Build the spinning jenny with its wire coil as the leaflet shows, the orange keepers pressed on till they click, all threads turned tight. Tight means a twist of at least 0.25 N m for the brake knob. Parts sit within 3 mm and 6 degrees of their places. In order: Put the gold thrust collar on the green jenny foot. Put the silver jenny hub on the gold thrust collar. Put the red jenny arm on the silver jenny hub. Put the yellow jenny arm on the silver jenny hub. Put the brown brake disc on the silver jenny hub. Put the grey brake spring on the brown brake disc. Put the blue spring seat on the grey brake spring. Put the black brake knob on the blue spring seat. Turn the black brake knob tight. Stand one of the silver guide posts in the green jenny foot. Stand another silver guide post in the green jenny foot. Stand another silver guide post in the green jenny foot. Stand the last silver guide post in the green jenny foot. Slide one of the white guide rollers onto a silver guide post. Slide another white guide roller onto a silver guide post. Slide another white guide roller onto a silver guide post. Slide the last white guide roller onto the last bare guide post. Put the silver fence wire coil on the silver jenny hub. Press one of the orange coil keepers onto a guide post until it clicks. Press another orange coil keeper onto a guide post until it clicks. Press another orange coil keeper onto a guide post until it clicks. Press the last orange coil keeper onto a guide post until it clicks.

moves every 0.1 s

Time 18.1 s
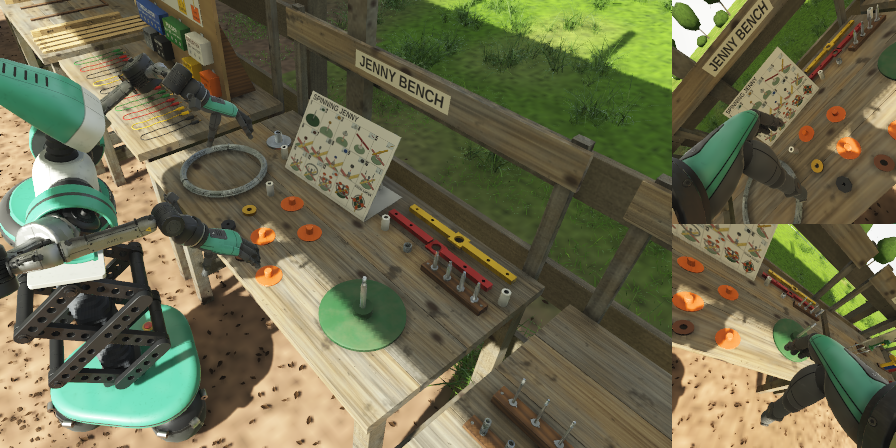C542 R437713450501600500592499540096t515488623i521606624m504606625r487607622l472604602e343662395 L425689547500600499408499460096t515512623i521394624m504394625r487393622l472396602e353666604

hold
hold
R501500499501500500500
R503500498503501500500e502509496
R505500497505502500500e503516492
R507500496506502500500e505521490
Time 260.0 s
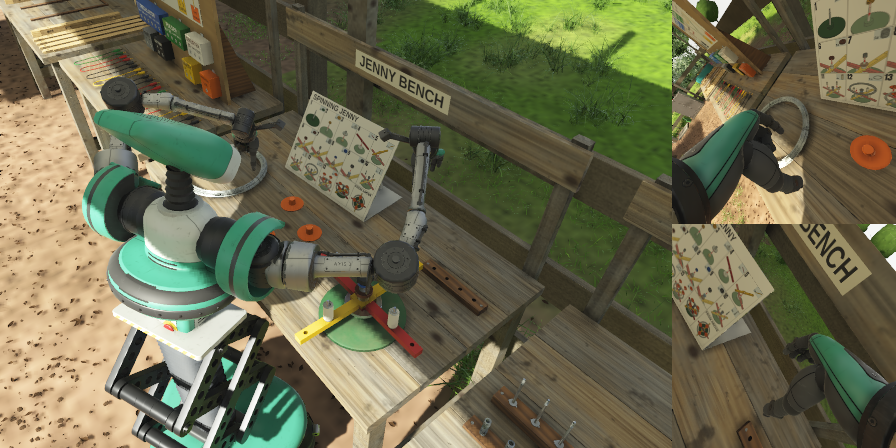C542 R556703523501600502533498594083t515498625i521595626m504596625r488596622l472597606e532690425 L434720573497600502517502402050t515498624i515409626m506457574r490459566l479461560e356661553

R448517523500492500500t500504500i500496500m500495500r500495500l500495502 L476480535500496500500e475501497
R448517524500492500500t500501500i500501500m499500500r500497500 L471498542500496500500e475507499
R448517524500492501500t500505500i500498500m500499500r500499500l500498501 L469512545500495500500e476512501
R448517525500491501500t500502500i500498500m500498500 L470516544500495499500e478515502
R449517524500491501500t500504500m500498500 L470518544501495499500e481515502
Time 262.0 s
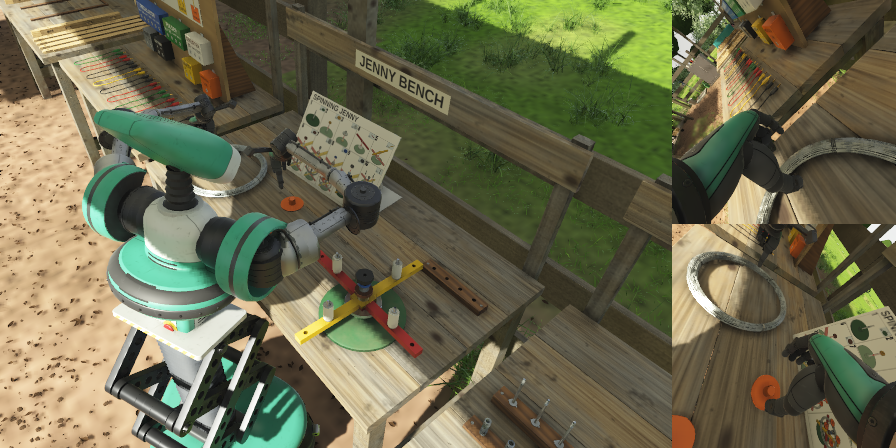C542 R454737570500600501476499597074t515502625i521591626m504592625r488592622l472593608e517696483 L380755652499600501545501411050t515498624i515409626m506457574r490459566l479461560e346688560

R448516523501492500500e467507534 L501517501
R449517523501492500500e464508532
R449517524501492501500e461509530
R449517523501492501500e459509527
R450519522501492500500e456511525
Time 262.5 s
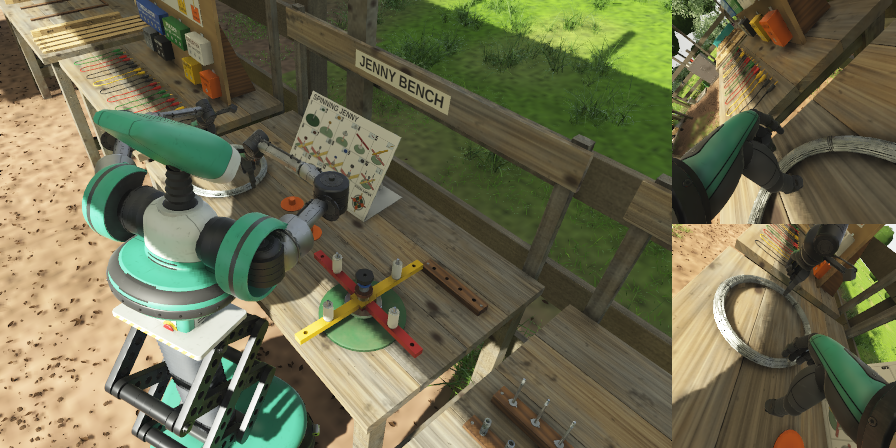C542 R425747583499600501461499592074t515502625i521591626m504592625r488592622l472593608e497700499 L380759653499600501546502411050t515498624i515409626m506457574r490459566l479461560e347689560

R455521521501492500500e457511520
R469525515501495500500
R485526507501498500500
R497518502
hold
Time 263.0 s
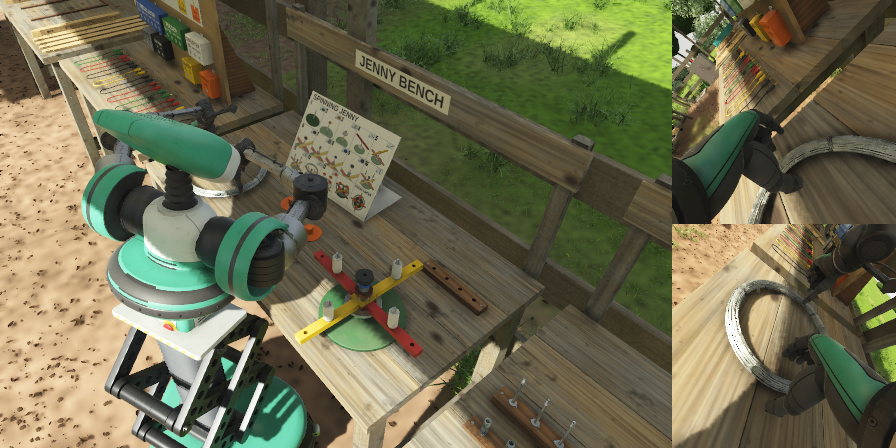C542 R413757588499600501455499589074t515502625i521591626m504592625r488592622l472593608e484705505 L381759653499600501546502411050t515498624i515409626m506457574r490459566l479461560e347689560

hold
hold
hold
hold
R500510497500499500500t500502500i500498500m500497500r500497500l500493502 L502510500t500497500i500502500
R499520494t500508500i500493500m500492500r500492500l500488502 L503519500500501500500t500491500i500508500
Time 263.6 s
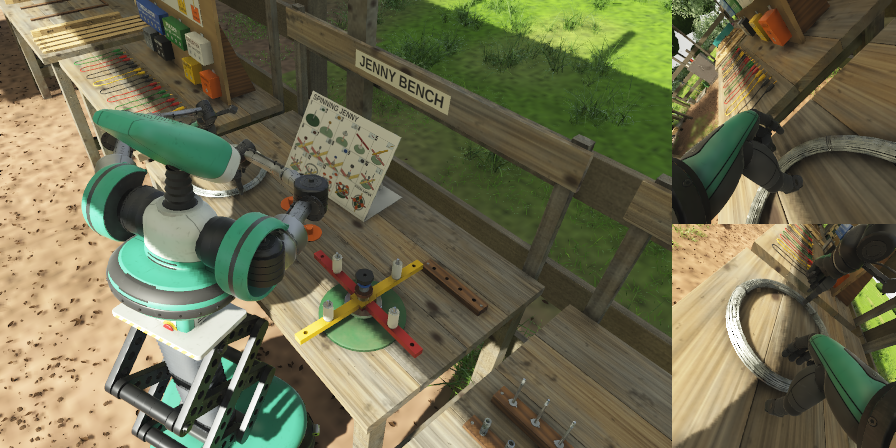C542 R414758588499600502455498589073t515503625i521591626m504591625r488591622l472592608e484706505 L381760653499600501546502411049t515497624i515409626m506457574r490459566l479461560e347690560

R499522495t500511500i500489500m500488500r500488500l500485501 L502522500t500488500i500511500
R500514498t500511500i500489500m500488500r500488500l500489500 L501514500t500488500i500511500
R500507499t500510500i500489500m500488500r500488500l500490499 L501507500t500489500i500511500
R500502499t500510500i500488500m500488500r500488500l500489500 Lt500491500i500512500
Rt500510500i501487500m500487500r500488500l500489500 Lt500491500i500512500
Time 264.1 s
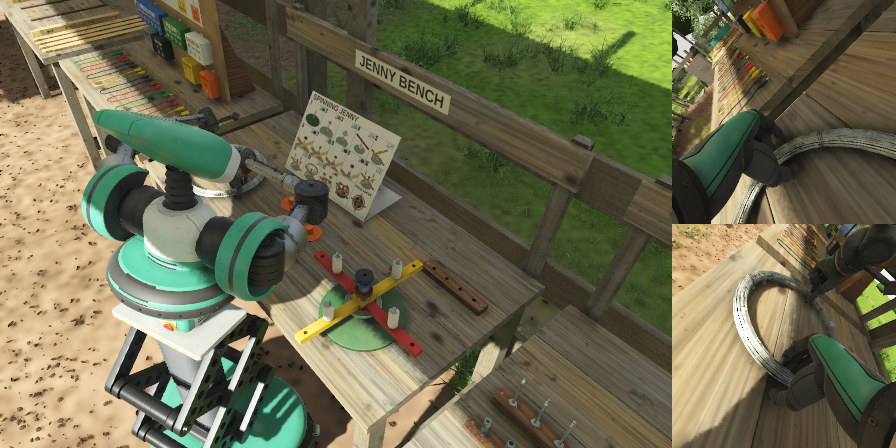C542 R413765587499600502454498589037t515520625i521571626m504571626r488571622l472571609e484710504 L381767653499600501545502411021t515479624i515428626m506457574r490459566l479461560e349693561

Rt500510500i501488500m500489500r500489500l500501500 Lt500491500i500512500
Rt500511500i500499500m500500499r500501499 Lt500490500i500506500
Rt500503499i500497499m500499499r500497499l500499500 Lt500501500
Rt501509496i499493497m500497498r500496499l500499500 Lt501494498i501506498m500500499r500500499l500500499
Rt502517493i499486495m501492497r500497499l500498500 Lt501486496i502514495m500500497r500500497l500500497
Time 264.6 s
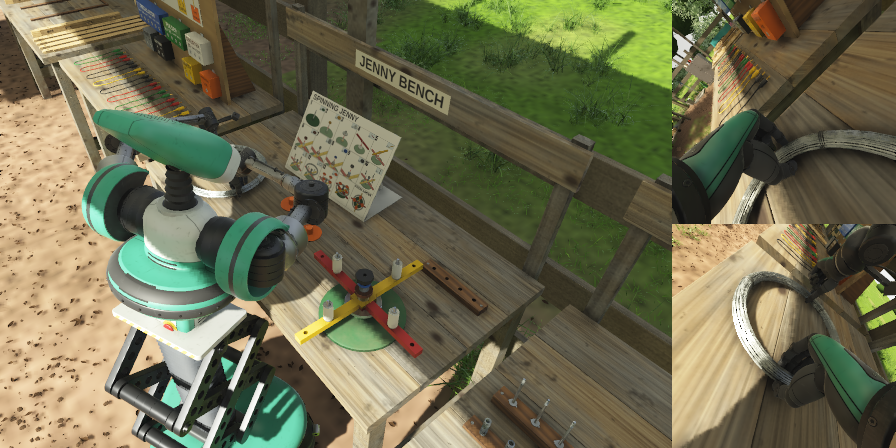C542 R413765587499600502454498589022t516530623i521566625m504567625r488567622l472569609e484710504 L382767653499600501545502411013t515476624i516439625m506457574r490460565l479461559e349693561

Rt502518494r500496499l500498500 Lt503476492i504522491l501500497
Rt502519494i500486497m500492498r500496499 Lt502475492m500500497r500500497
Rm500492498r500497499 Lt502473491i503521491m500500497r500500497l501499498
Rt502519493i500485496l500498500 Lm500500497l500500498
R501495499t501520493m500492497r500497499 L499493500m500500497r500500497l500500498
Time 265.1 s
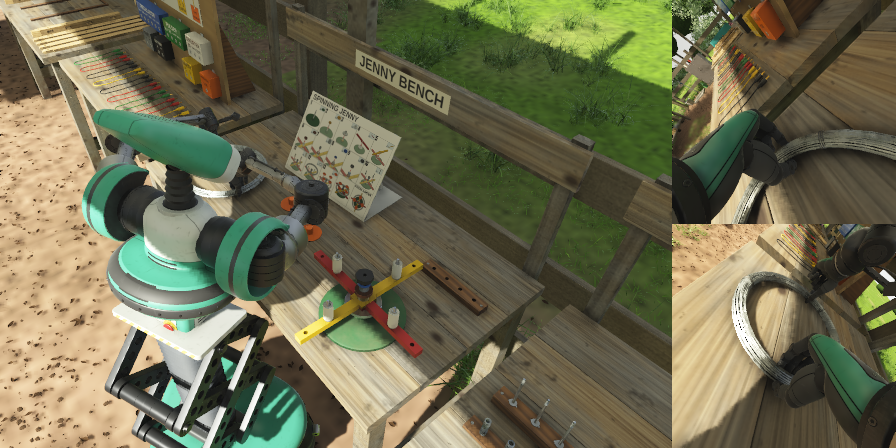C542 R413765587499600502454498589020t516530623i522565626m504565625r488567621l472568610e484710504 L382767653499600501545501411011t515474624i516440624m507457569r490460561l479461555e349693561

R500489499 L499487500m500500497l500500498
R500477499 L499476500t503474492m500500497r500499497l500499498
R500465499e503482502 L500464500
R501456498e504478502 L500454499t503474491m500500497r500499498l500499498
R500449498e503477501 L499450499
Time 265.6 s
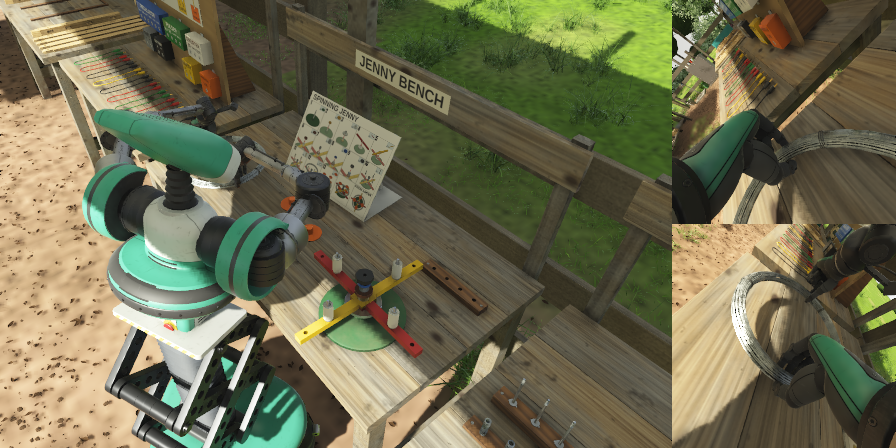C542 R413755587499600501454498589020t515530623i522565626m503565625r487567621l472568610e485704504 L381757653499600501545501411011t515474624i516440624m507457565r490459558l479460552e346689560

R500447499e501477501 L499445499m500499498r499499498
R500448499500500501500e500471501 L500445500
R500450498e500467500 L500446499
R502450498e499470499 L501448498
R505452495500501500500e501481498 L506448496m500499500r500499499l500499499
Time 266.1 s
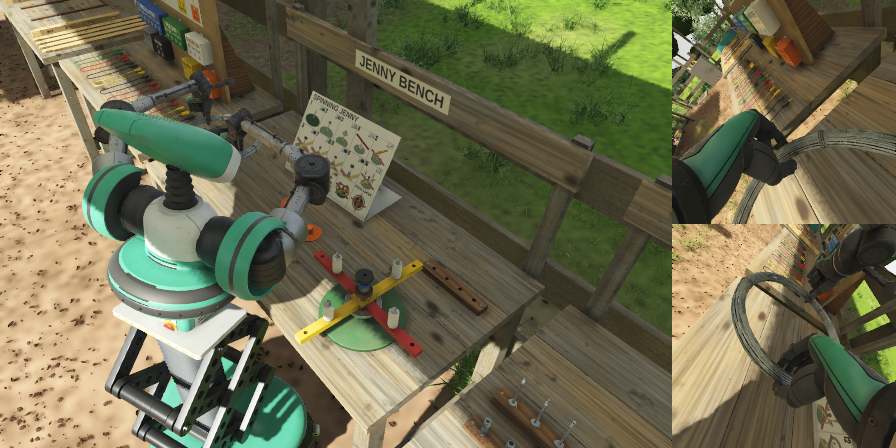C542 R413731587499600501454498589020t515530623i522565626m503565625r487567621l472568610e485691505 L381734653499600501545501411011t515474624i516440624m507456563r490458556l478459551e345681558

R511455491500502500500e508485495 L514451493501501499500
R521466484500503500500e520488490 L527462487501502500500
R529477479500504500500e530492485 L537473482501503500500
R534488475500504500500e535496481 L544483480501504500500
R536494474500504500500e536500479 L545491478500504500500
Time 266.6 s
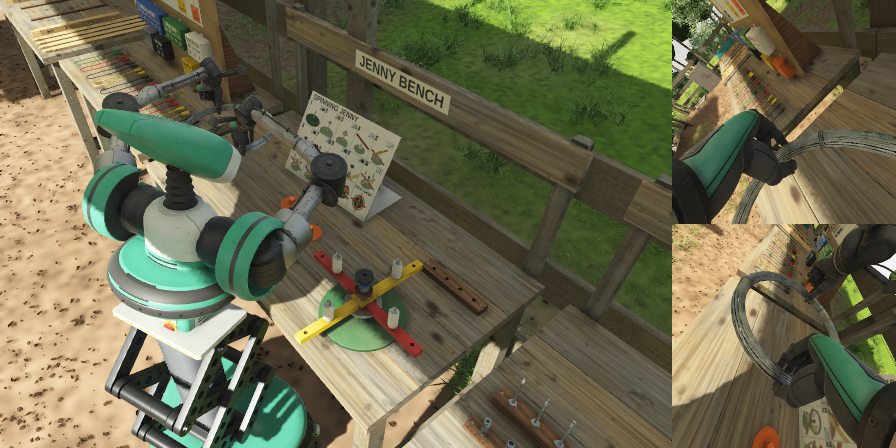C542 R426717579499600502458498591020t515530623i522565626m503565625r487567621l472568610e496686499 L397719646499600502541502409012t515474624i516440624m507455563r490457555l478458550e349674557

R535496474500504500500e534499477 L545494478500504500500
R535497474499505500500e532500476 L545495478500504500500
R534496474500505500500e530502475 L545494478501504499500
R533497475499504500500e528503474 L543495478500504500500
R528497479499503500500e522503478 L536495482500504500500
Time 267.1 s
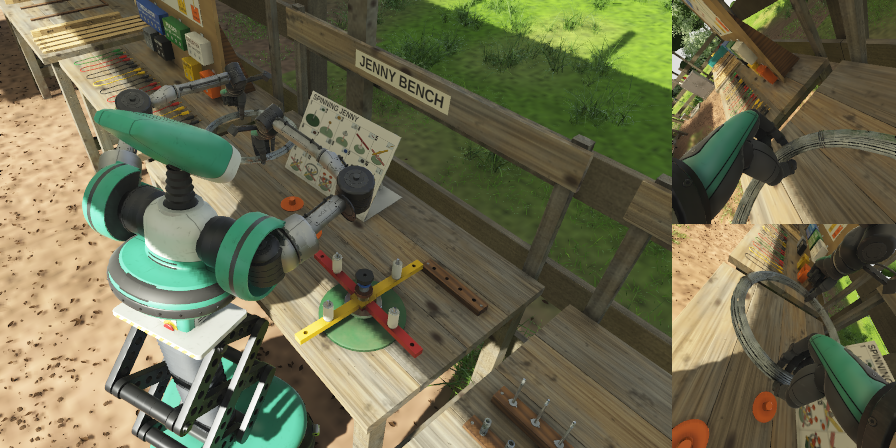C542 R444717567499600501465498594020t515530624i522565626m503565625r487567621l472568610e512687487 L419719636499600501534502406012t515474624i516440625m507455563r490457555l478458550e359672558

R521496484500503500500e516500482 L528495486
R510497490500502500500e509500490 L514496492
Re503498496 L505495496501501499500
R499497499 L499496499
hold
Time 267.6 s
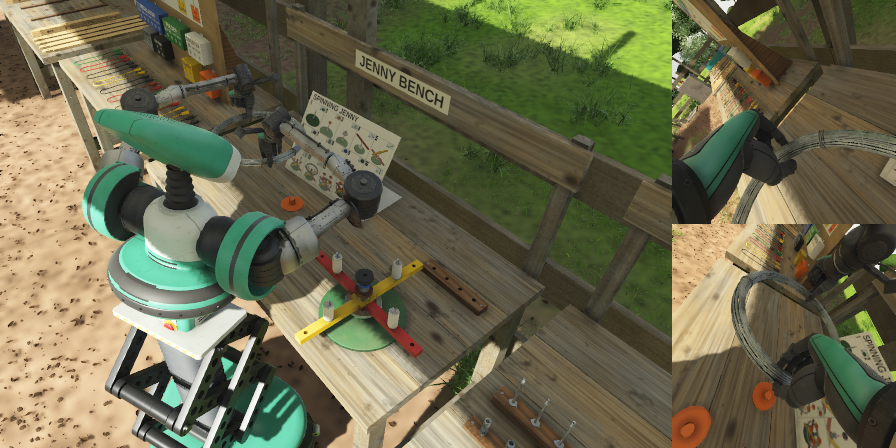C542 R448717564499600501467498594020t515530624i522564626m503565625r487567621l472567610e516687482 L425719633500600502532502405012t515474624i516440625m507455563r490457555l478458550e363671558

hold
B498499498
B493495493
L499495497500500500500 B485489486
R500495495 B477482478
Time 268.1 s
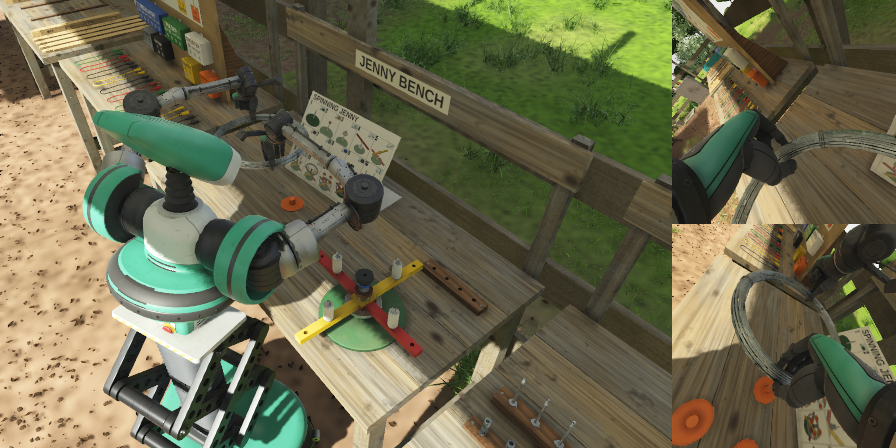C542 R451718559499600501469499595020t515530624i522564626m503565625r487567621l472567610e517687477 L429720629500600501530501405011t515474624i516439625m507455563r490457555l478458550e365672555

B469477471
B462472464
B456469459
B452466455
B448464452
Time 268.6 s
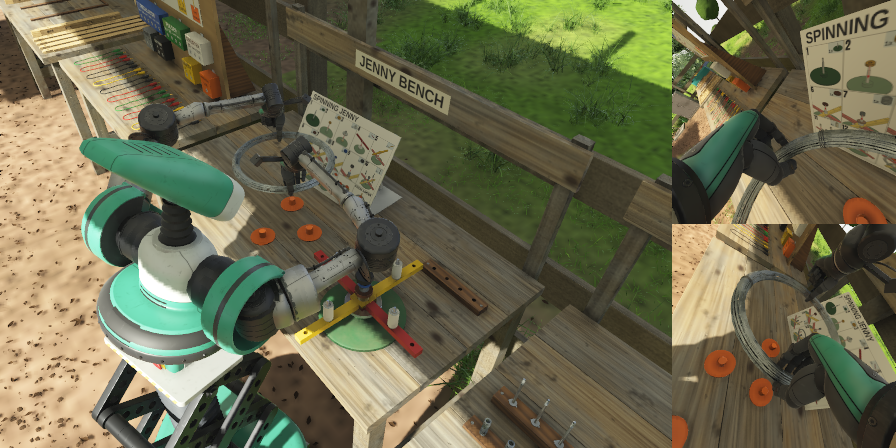C542 R469717525499600501483499598020t515530624i522564626m503565625r487567621l472567610e522687438 L457719597500600502516502401011t515474624i516439625m507455563r490457555l478458550e381671535

B446463450
L499495497 B446462449
B447463450
Rt503521493l500498499 B450464452
B453467456
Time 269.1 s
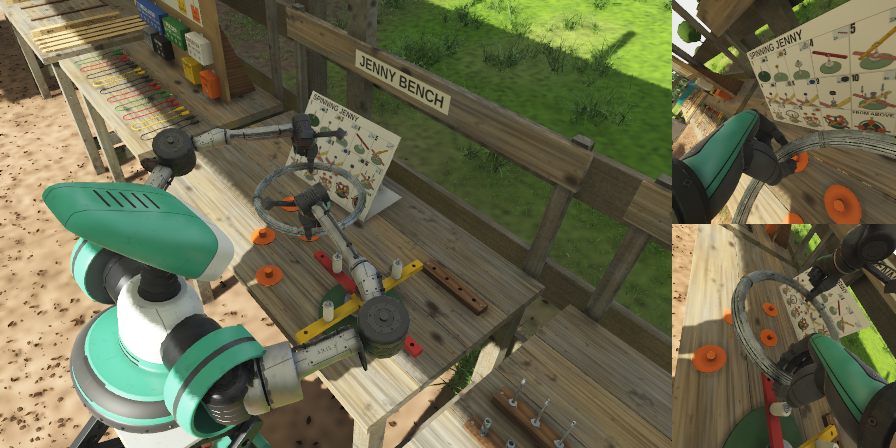C542 R483717480499600502500498600020t515530624i522564626m503565625r487567621l472567609e521688385 L485718553500600502499502400011t515474624i516440625m507455563r490457555l478458550e400672505

B458470461
B464475467
B472480473
B479485480
B487490487
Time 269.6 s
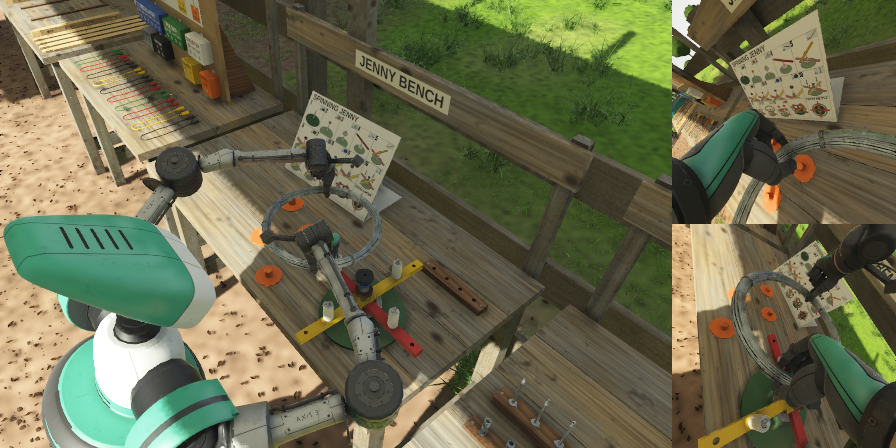C542 R488717453500600502510498599020t516529624i522564626m503565625r487566621l473566609e516687351 L496718525500600502489502401011t515474624i516440625m507455563r490457555l478458550e408671485

hold
hold
hold
hold
hold
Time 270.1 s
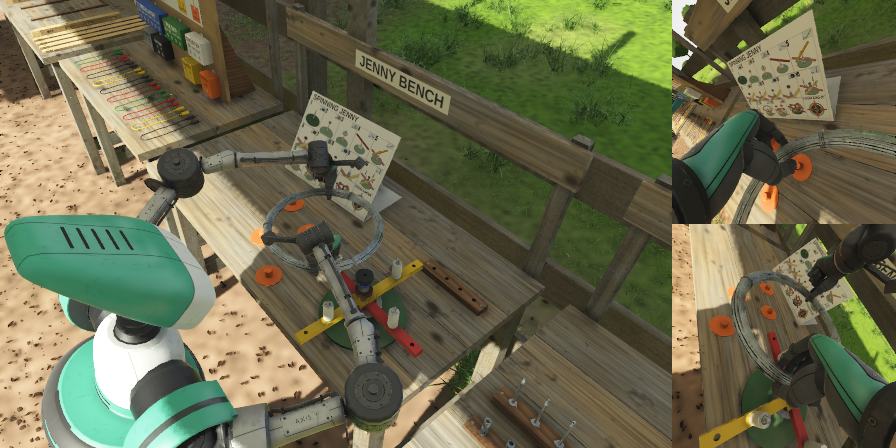C542 R488717453500600501510499599020t516529624i522564626m503565625r487566621l473567609e515688349 L497719525500600502489502401011t515474624i516440625m507455563r490457555l478458550e409672483

hold
hold
hold
hold
hold
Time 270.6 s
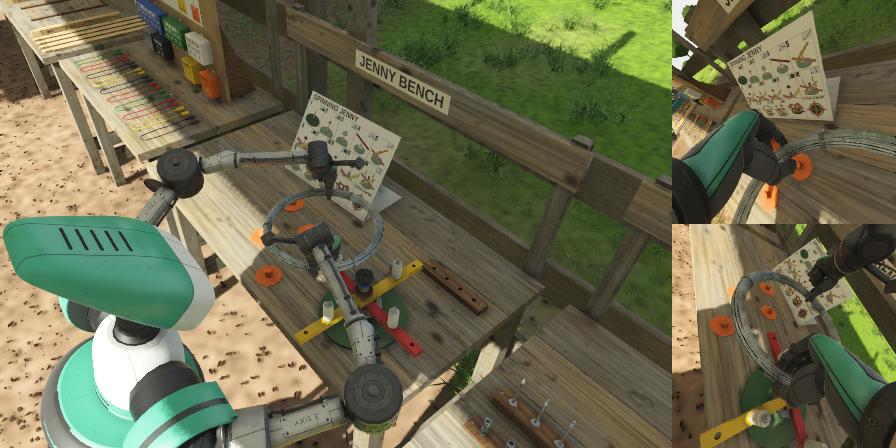C542 R488717452500600502510499599020t516529624i522564626m503565625r487566621l473567609e515687349 L497719525500600502488502401011t515474624i516440625m507455563r490457555l478458550e409672483

R504496490500501500500i498486495l499500500 L506495490500501500500
R509496482500502500500 L513495482
R515496473500503500500 L521495473500502500500
R518496469500503500500 L526495468501503500500
R520496466500503500500 L528495465501504499500
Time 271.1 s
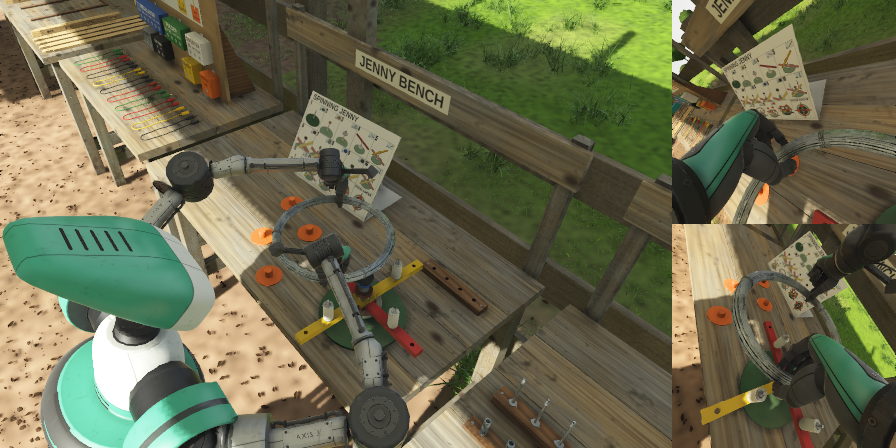C542 R495717442500600501514499599020t515530624i520564625m503565625r487566621l472567609e517689340 L506718514500600502485502401011t515474624i516439625m507455563r490457555l478458550e415672480

R520496466500503500500 L528496465500503500500e524499482
R520496466500504500500e500501464 L527496465500503500500e526498479
R520496467500504500500e498499465 L528495466500503500500e526500479
R519495467500503500500 L527494466500503499500e524502479
R517497469500503500500 L525497467500503499500e524504478
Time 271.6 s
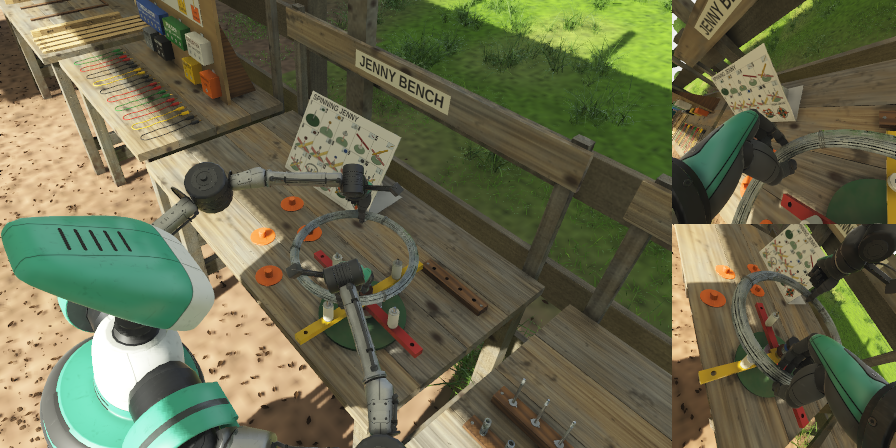C542 R505717426500600502519498598020t515530624i520564625m503565625r487566621l472567609e517690322 L521718497500600502480502402011t515474624i516440625m507455563r490457555l478458550e428672470

R515496474500503500500 L521497473e520503480
R511495481 L516495481500502499500e514501484
R505497489 L507496489e509500491
hold
L498496500500500500500
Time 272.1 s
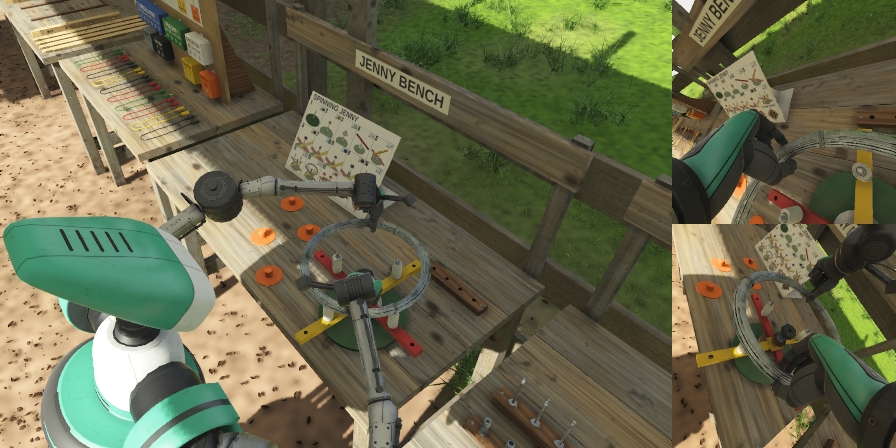C542 R510717419500600502521499598020t515530624i520564625m503565625r487566621l472567609e515692313 L527718490501600502478502403011t515474624i516440625m507455563r490457555l478458550e434673463

R498496500500501500500
hold
hold
R499505499 L499505500
R499514500 L499515501
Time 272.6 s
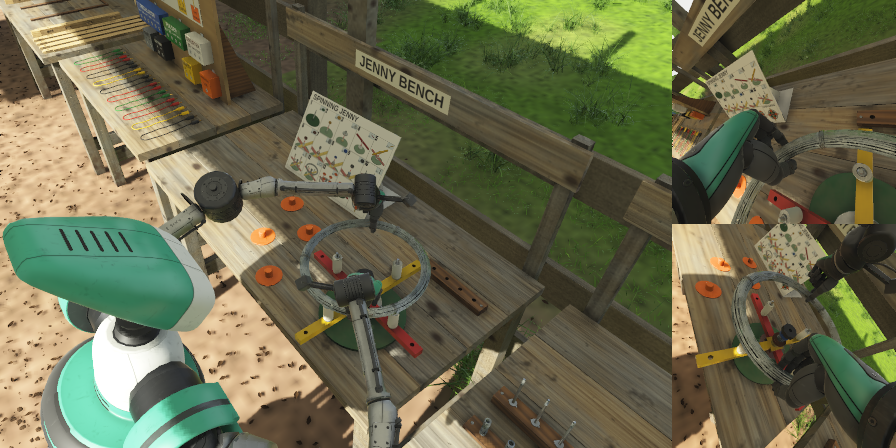C542 R510719419500600502521499598020t515530624i520564625m503565625r487566621l472567609e515692313 L527720490501600502477502403012t515474624i516440625m507455563r490457555l478458550e434674463

R500522501499500500500 L499524502
R500524501 L500525502499500500500
R499526500 L500525501
R498526498e499507495 L499524500
R498525498e498507495 L498524499e500509504
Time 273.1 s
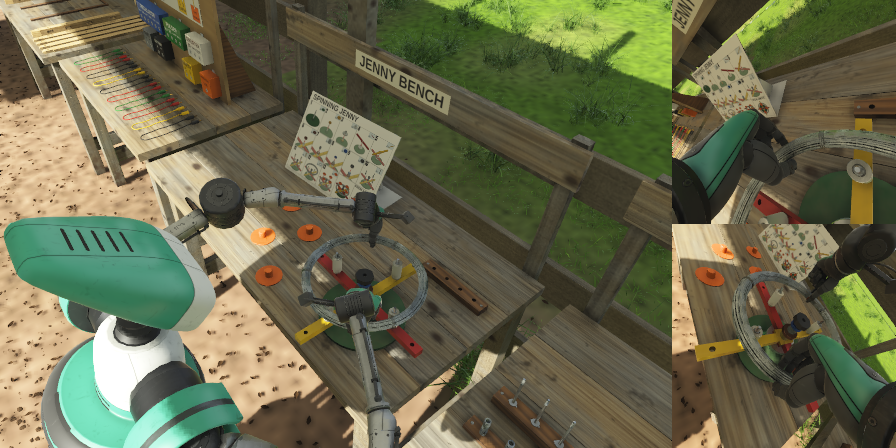C542 R510733420500600501521499598020t515530624i520564625m503565625r487566621l472567609e515696313 L527735491500600501477501403012t515474624i516440625m507455563r490457555l478458550e435680465

R499524498e499508496 L498523499e501508501
R499521498t502521492m501492497r500499500e499508497 L498520500e501507501
R498518498e499506497 L499516500e501508501
R498514498e499505498 L499512500e501507501
R498511498e499504499 L499509500e501505500
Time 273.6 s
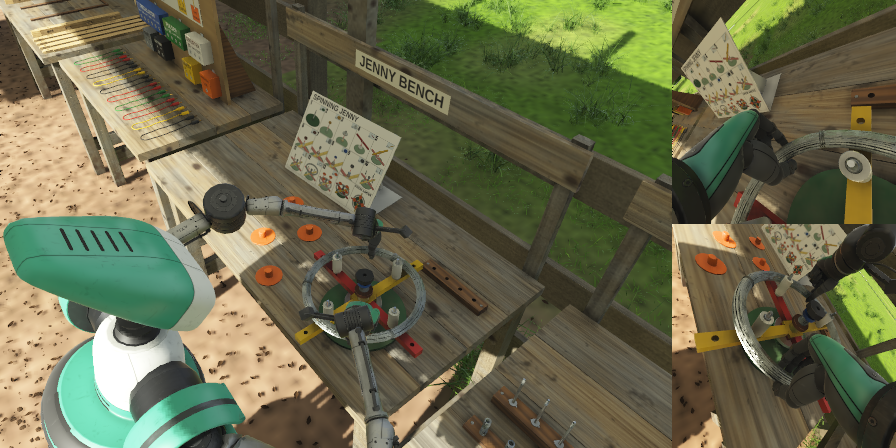C542 R510743420500600501521499598020t515530623i520565625m504565625r487567622l472567609e515700311 L527745491500600501478501403012t515474624i516440625m507455563r490457555l478458550e435684466

R498505498e499502499 Le500502500
R498500499e500500499 L498498500
Re500499499
hold
hold
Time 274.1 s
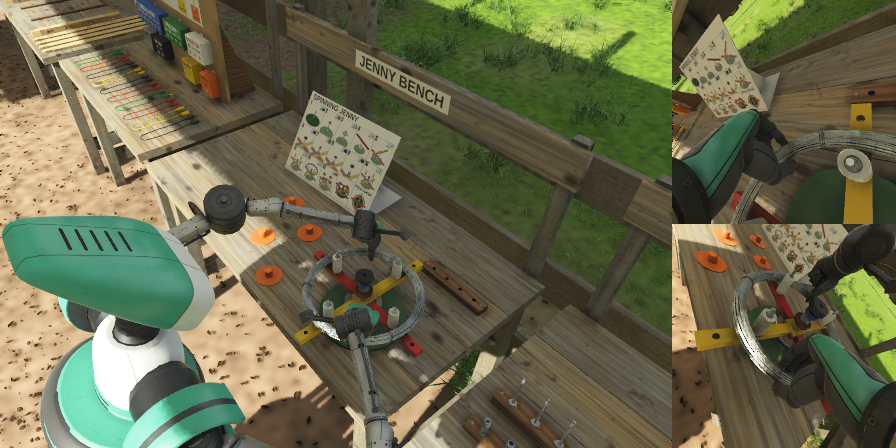C542 R510745420500600501521499598020t515530623i520565625m504565625r487567622l472567609e515701311 L527747491500600501478501403012t515474624i516440625m507455563r490457555l478458550e435685466

R499499499500500499500 L499498500500500499500
R499501499499500498500 L499500500500500498500
R498502499 L499501500
R498502499 L499500500
hold
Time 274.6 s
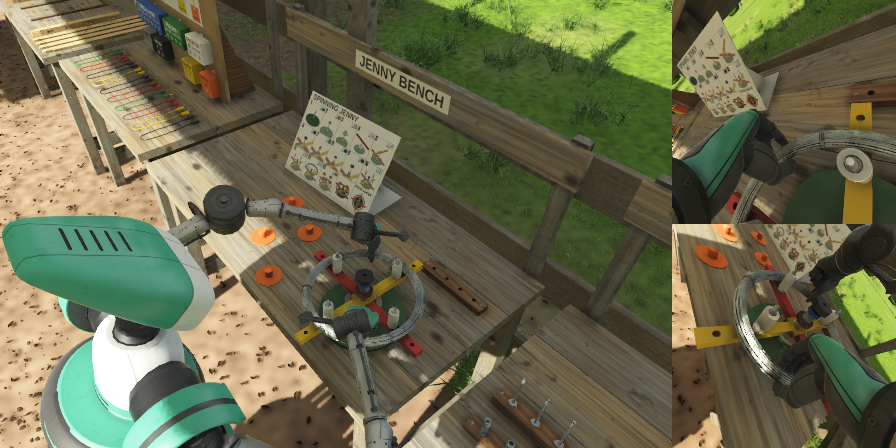C542 R510747420501600500521500598020t515530623i520565625m504565625r487567622l472567609e515701312 L527748491502600501478501403012t515474624i516440625m507455563r490457555l478458550e435686467

hold
hold
R499500498t501515495i501489497m500494498r500498500 L499500500t501480494i502516494
R499499498t500505499i500496499m500498499r500499500 L499499500t500493499i501506499
Rt500499500i500501500m500501500r500501500l500501500 Lt500501500i500499500
Rt500499500i499501500m500501500r500502500l500502500 Lt500501500i500499500
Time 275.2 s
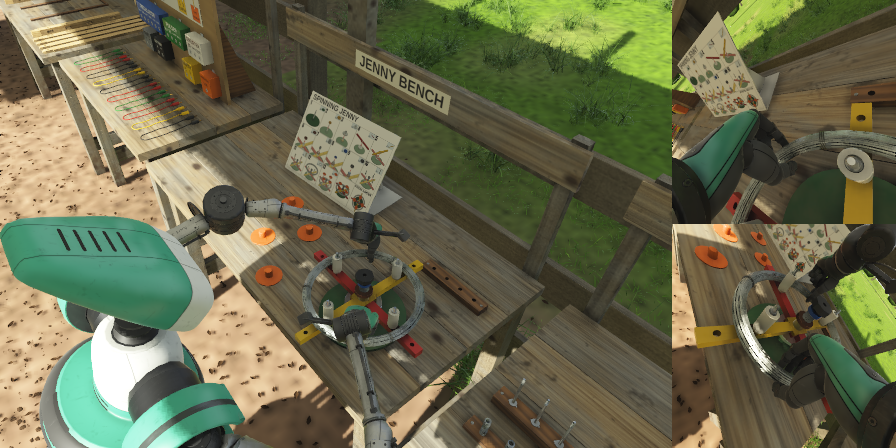C542 R510746420502600500521499598023t515528624i520566626m504566626r487568622l472567609e515701312 L527748491502600501478501403015t515477625i516439625m507455563r490457555l478458550e435686467

R499498499t500498500i499502500m500502500r500502500l500503500 L499498499t500501500i500498500
R499495499t500498500i500502500m500502500r500503500l500503500 L499495499t500501500i500497500
R500484499t500495500i500505499m500505499r500505500l500506500 L500483499t500504499i500493500m500500502r500501502l500501501
R503473496501501500500t500489500i501510499m500510499r500510500l500510500 L499471498t501509499i500487500m500499504l501503503
R514467486501504500500t500489501i501510500m500510500r500509500l501508500 L494457496500499500500t500513500i499483501m500502507r500500505l500501504e493476501
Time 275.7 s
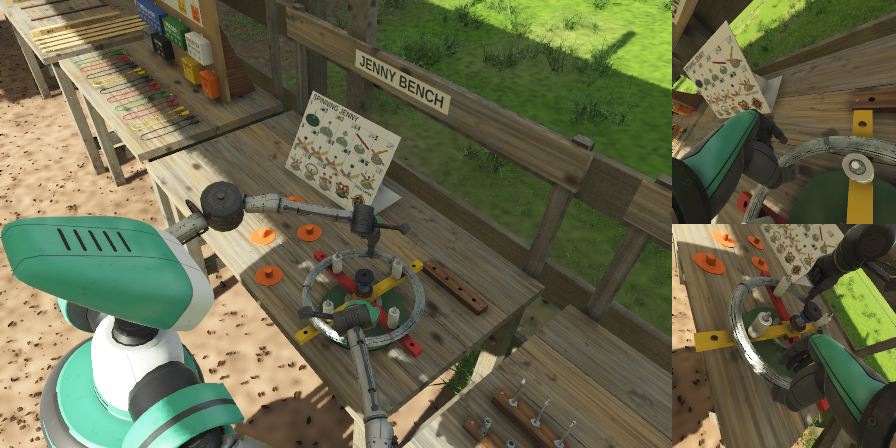C542 R511739419502600501522499598040t515521624i520575625m503575625r487576622l472577609e515700311 L527741491502600501478501403027t515483624i516428625m507455566r490458557l478460552e434684467

R526468475500507500500l501506500 L487452492500498500500t500513500i499483500m500502508r500501504l501501503
R534471467500510500500t500496500l500504500 L473460485500496500500t500508500r500501507l501501505
R537474465500511500500t500498500e488489471 L460476479500495501500m499500504l501501504
R537477464500511500500 L451493477500494501500i500498500r500501504l500500504
R538476464500511500500 L448504479499493501500r500500502l500500502e466485520
